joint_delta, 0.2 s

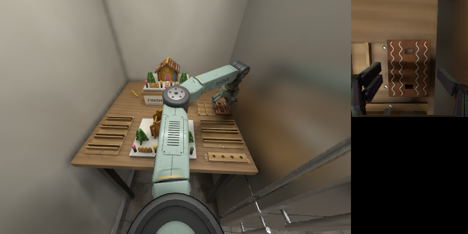R joints -5 101 90 65 90 88 123, 840 -299 50, 21 -1 -98, -5 -100 0, 106. Torso joints 618. Base. Head 0 43. Camera 239 0 503, 73 0 -68, 0 -100 0

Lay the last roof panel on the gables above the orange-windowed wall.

R497495503506504494497500 B500500500
